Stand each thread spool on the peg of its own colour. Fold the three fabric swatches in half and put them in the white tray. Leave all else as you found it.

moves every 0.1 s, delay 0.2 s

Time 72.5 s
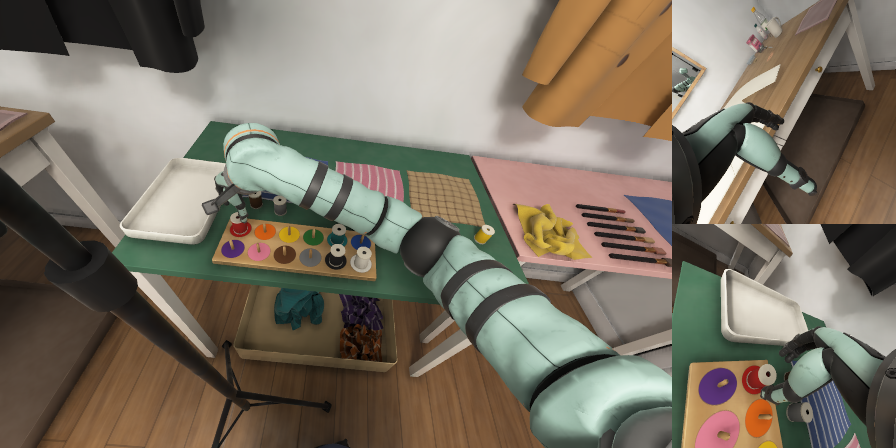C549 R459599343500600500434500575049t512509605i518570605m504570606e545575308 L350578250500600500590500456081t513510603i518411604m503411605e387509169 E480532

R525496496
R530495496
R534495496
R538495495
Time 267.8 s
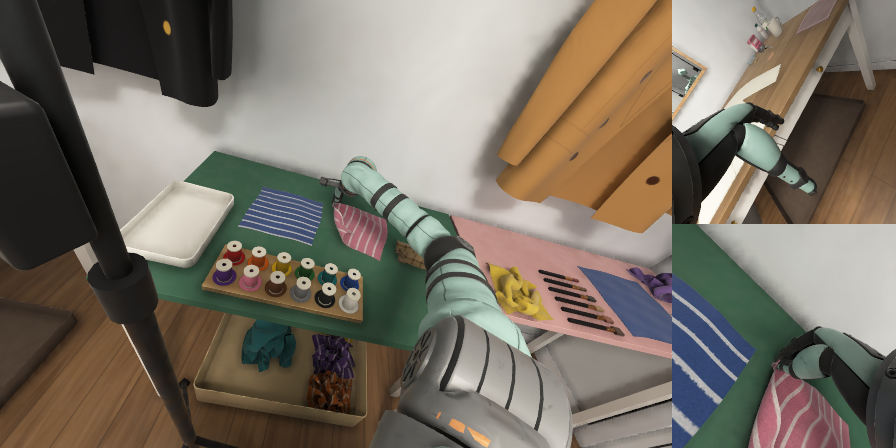C539 R531618419494600501509499600000t512548601i518553604m503553605e575574334 L364581260500600500589500454081t513510603i518411604m503411605e395548175 E445530

hold
R500498499
hold
hold
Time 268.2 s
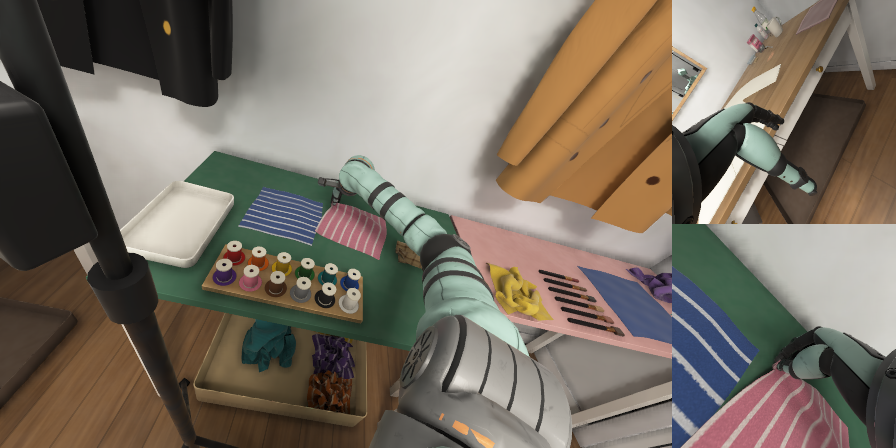C539 R531618419495600500508500600000t512548601i518553604m503553605e575574334 L364581260500600500589500454081t513510603i518411604m503411605e395548175 E445530

R501493498500503503500
R502488497500506506500
R502484496501508507500
R502482495502509508500
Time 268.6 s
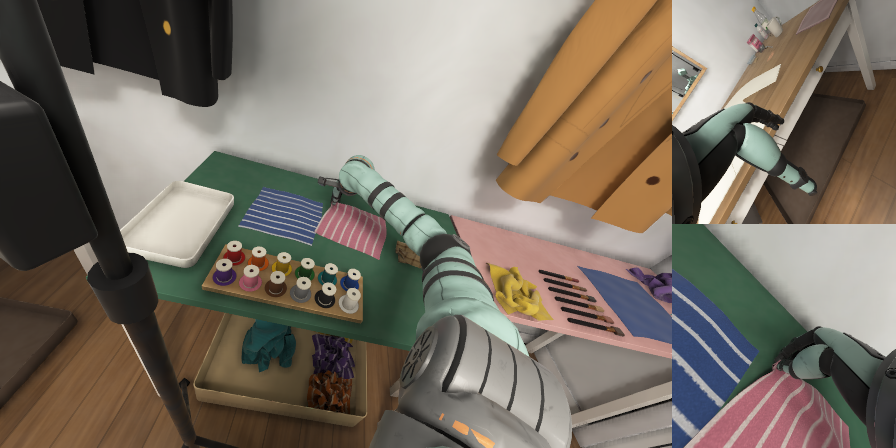C539 R531617420493600500510500599000t512548601i518553604m503553605e575574334 L364581260500600500589500454081t513510603i518411604m503411605e395548175 E445530

R504482494502509510500
R506483493502510511500
R510485491502510511500
R513488488503508511500
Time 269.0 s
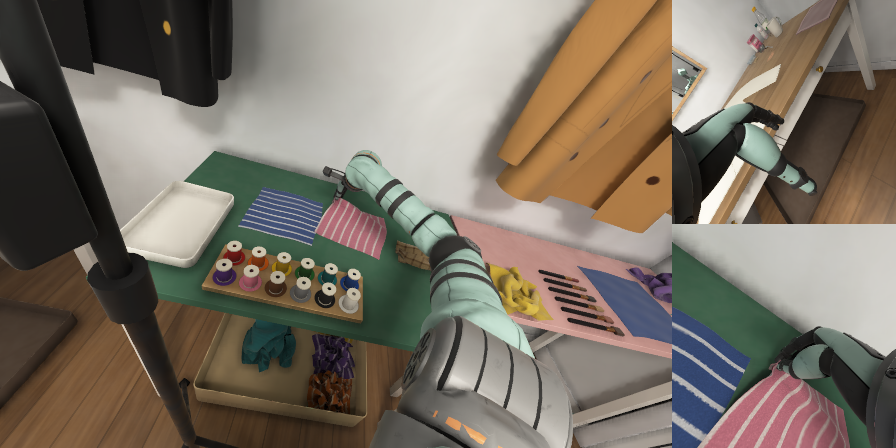C539 R532611418481598504523500597000t512548601i518553604m503553605e580573333 L364581260500600500589500454081t513510603i518411604m503411605e395548175 E445530

R517491486503507512500
R521495485503507512500
R523500485504505512500
R525503485504503512500
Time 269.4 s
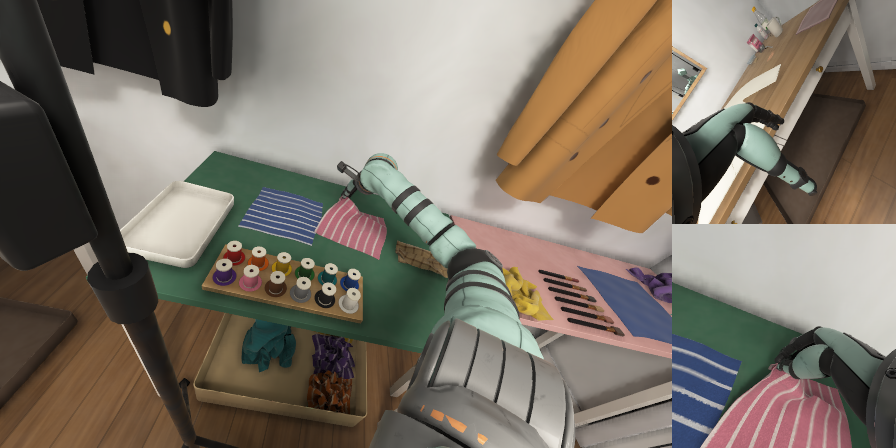C539 R537606414465593512535502593000t512548601i518553604m503553605e589574326 L364581260500600500589500454081t513510603i518411604m503411605e395548175 E445530

R527505486504502512500
R527507488503501511500
R526508492503499511500
R525508495503497510500
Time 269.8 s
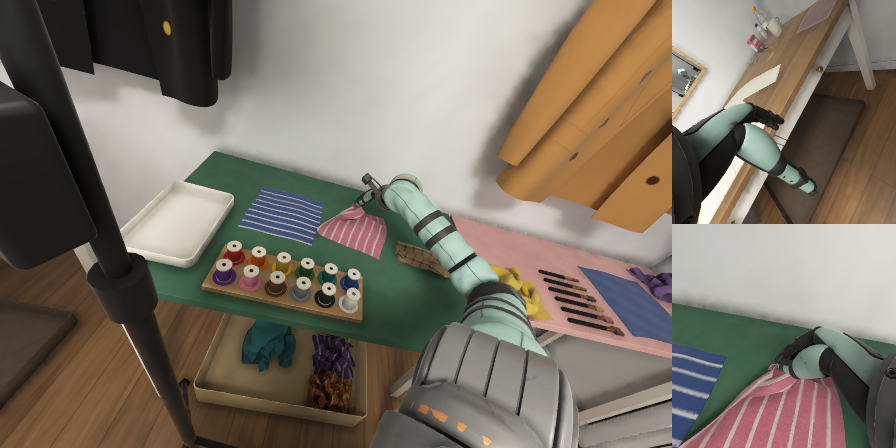C539 R549608408447583520541504591000t512548601i518553604m503553605e600583311 L364581260500600500589500454081t513510603i518411604m503411605e395548175 E445530

R524508497503495510500
R522506499502494510500
R521503501502493509500
R519502502502493508500
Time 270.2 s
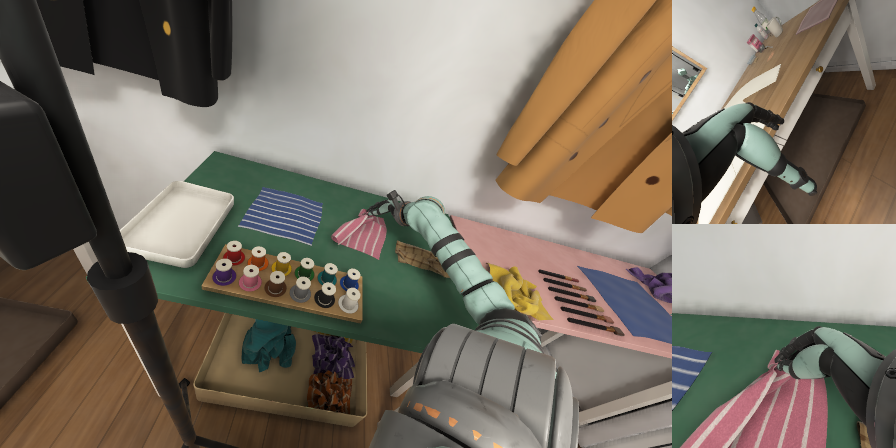C539 R559612406434572520534506594000t512548601i518553604m503553605e602587304 L364581260500600500589500454081t513510603i518411604m503411605e395548175 E445530

R517500502501492506500
R515499502500492505500
R512498502500493505500
R510497501500494504500
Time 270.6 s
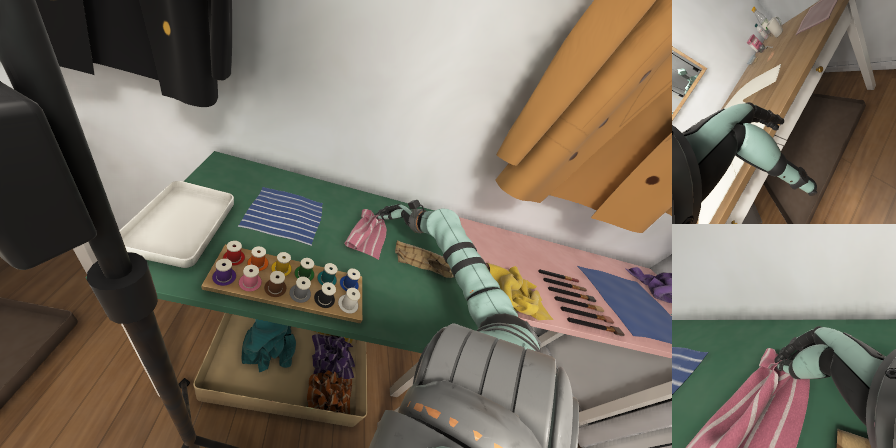C539 R567613407424564513523508597000t512548601i518553604m502553605e601588306 L364581260500600500589500454081t513510603i518411604m503411605e395548175 E445530

R505497500501497503500
hold
R500498499500500500500
hold
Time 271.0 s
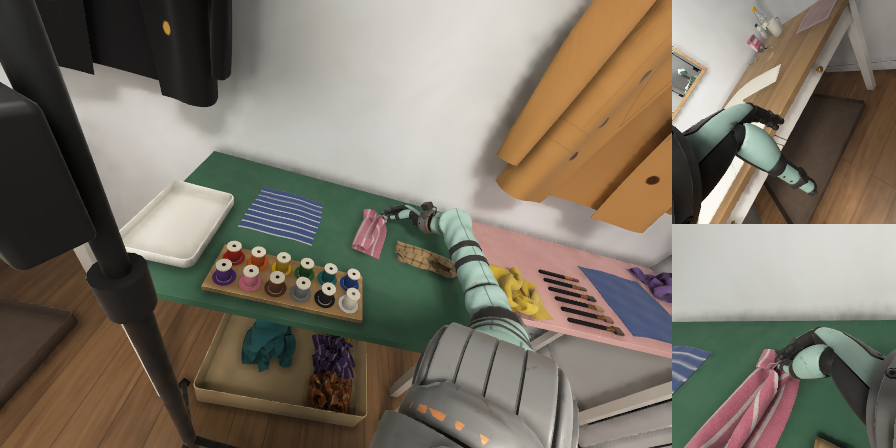C539 R570612408420560507515508598000t512548601i518553604m502553605e599588308 L364581260500600500589500454081t513510603i518411604m503411605e395548175 E445530

Rt504518489
Rt503506496i499492498m501496498
Rt501483503i499504501m501505500
Rt501471504i499512501m501512500
Rt501465503i499514501m501513500
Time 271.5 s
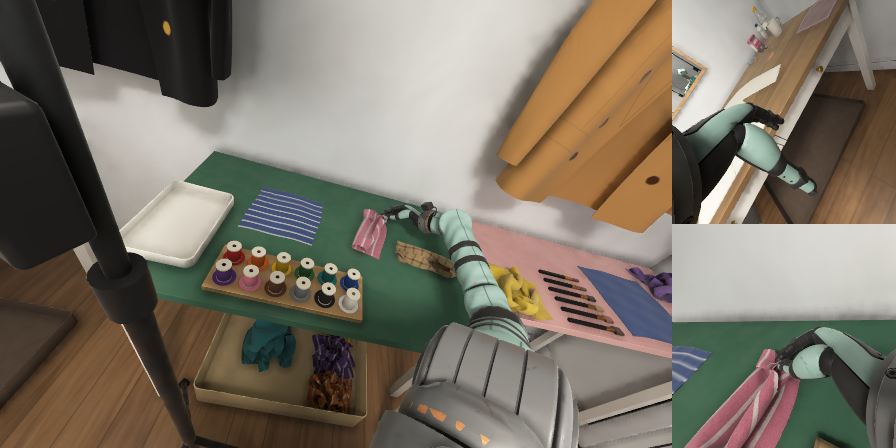C539 R570612408420560507515509598000t512548601i518553604m503553605e599588308 L364581260500600500589500454081t513510603i518411604m503411605e395548175 E445530

Rt501474501
Rt500487500i500504500m500504500
hold
hold
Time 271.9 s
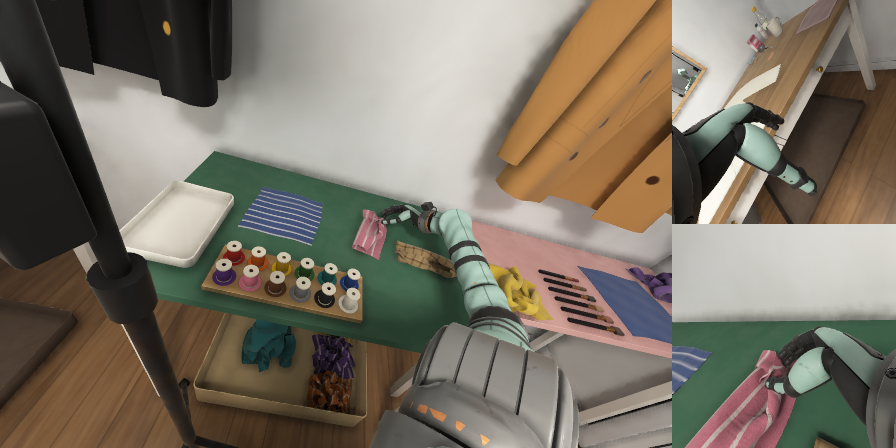C539 R570612408420560507515509598036t513517605i518565605m504565605e599588308 L364581260500600500589500454081t513510603i518411604m503411605e395548175 E445530

Rm500499500
hold
hold
hold
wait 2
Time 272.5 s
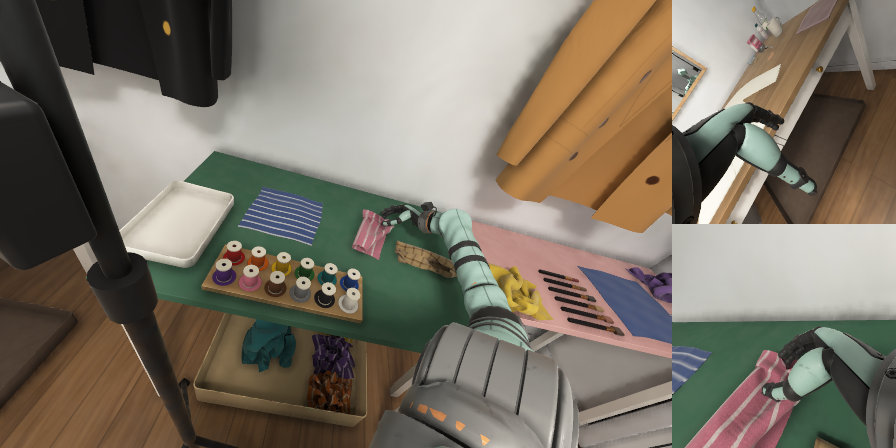C539 R570612408420560507515509598041t513512605i518566605m504565605e599588308 L364581260500600500589500454081t513510603i518411604m503411605e395548175 E445530

hold
R501498499
hold
R501497499
R502497499
R502497498
R502497498
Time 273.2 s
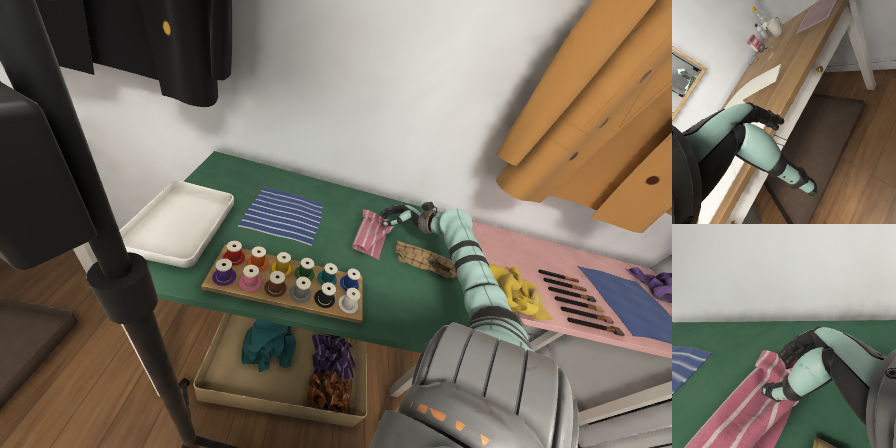C539 R570612408420560507515509598041t513512605i518566605m504565605e599588308 L364581260500600500589500454081t513510603i518411604m503411605e395548175 E445530

R502497499
R503496499
R503496499500500498500
R503496499500500495500
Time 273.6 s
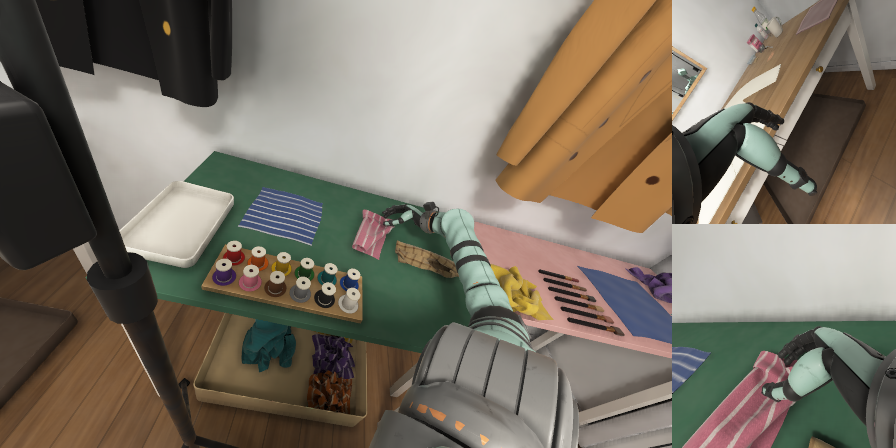C539 R571612408420559507515509598041t513512605i518566605m504565605e599588308 L364581260500600500589500454081t513510603i518411604m503411605e395548175 E445530

R503495498500500493500
R504495498499500492500
R504495499499500491500
R504495499499501490500
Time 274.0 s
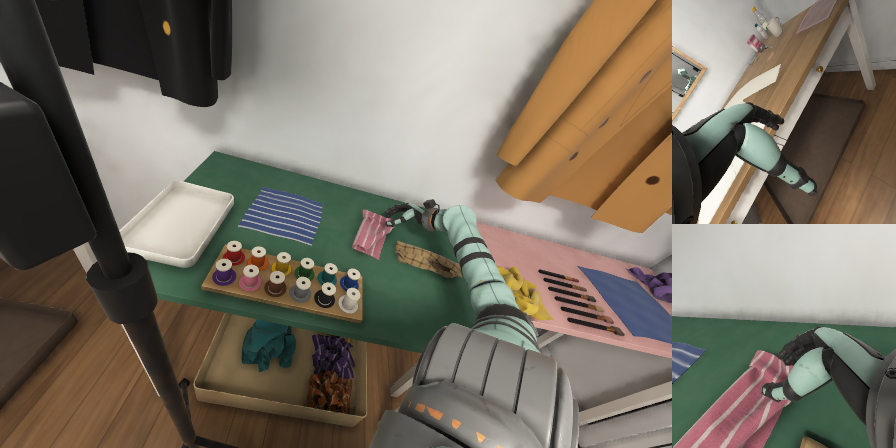C539 R573611407426567507516508598041t513512605i518566605m504565605e601585308 L364581260500600500589500454081t513510603i518411604m503411605e395548175 E445530

R504494499499501489500
R504493499499500488500
R504493499499500488500
R503492499500500488500
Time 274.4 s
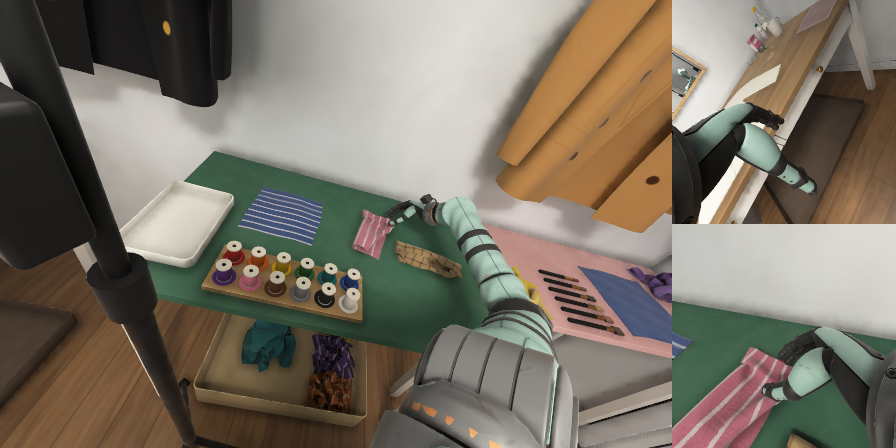C539 R575610407437577506518507598041t513512605i518566605m504565605e604580308 L364581260500600500589500454081t513510603i518411604m503411605e395548175 E445530

R502492500500501488500
R501492500499501488500
R500492500499500489500
R499492501499500489500
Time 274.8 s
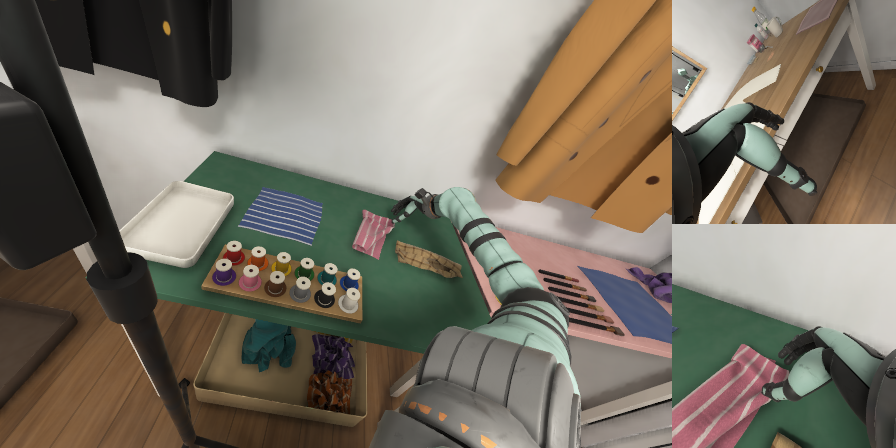C539 R577607408454589506520504598041t513512605i518566605m504565605e606572309 L364581260500600500589500454081t513510603i518411604m503411605e395548175 E445530

R498492501499500490500
R498493500499500491500
R498494500500501492500
R498494500500501493500
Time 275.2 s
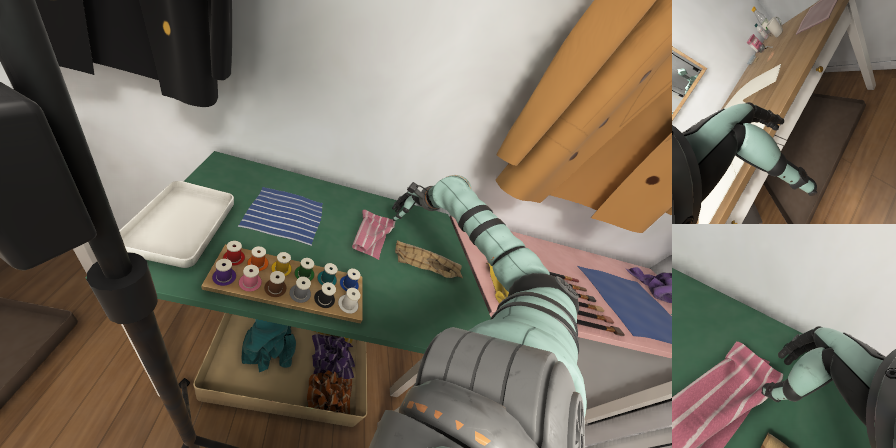C539 R576605409468595504521503598041t513512605i518566605m504565605e606566312 L364581260500600500589500454081t513510603i518411604m503411605e395548175 E445530

R498494500499500493500
R498495500499500494500
R498496500500500495500
R498495500500500495500
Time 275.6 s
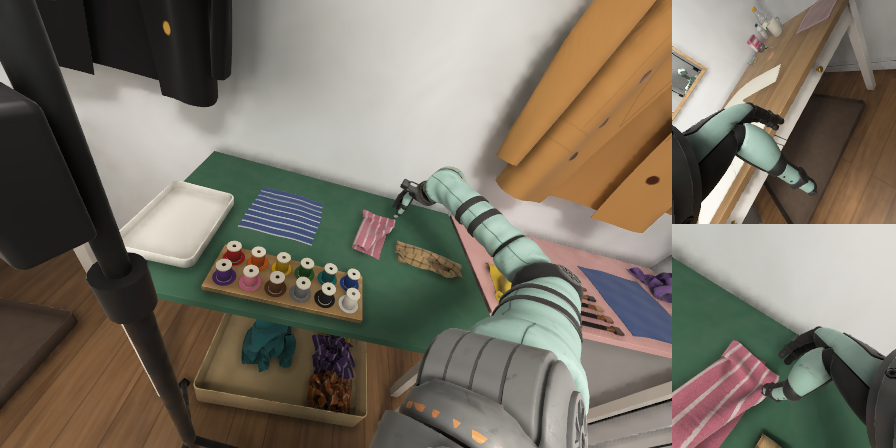C539 R576604409478598503522501598041t513512605i518566605m504565605e605562314 L364581260500600500589500454081t513510603i518411604m503411605e395548175 E445530

R499496499500500496500
R499496499500500497500
R499496499500500498500
R499497499500500498500
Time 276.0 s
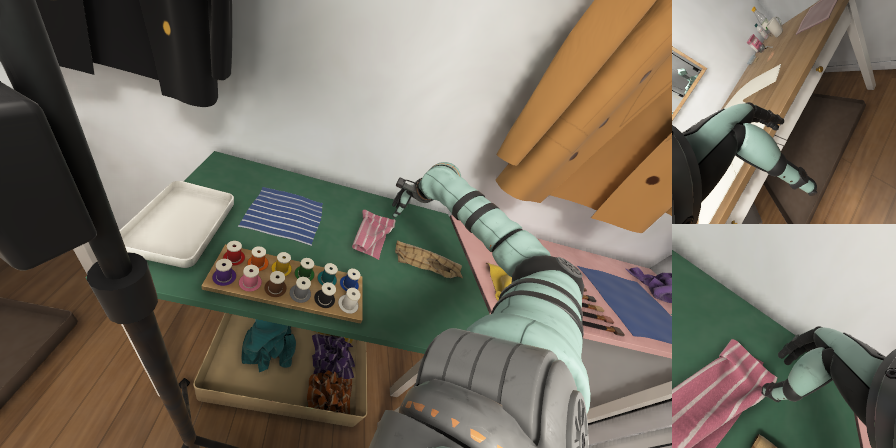C539 R575603409485599503522500598041t513512605i518566605m504565605e605560315 L364581260500600500589500454081t513510603i518411604m503411605e395548175 E445530

hold
hold
hold
R498498498t500503500i500499500
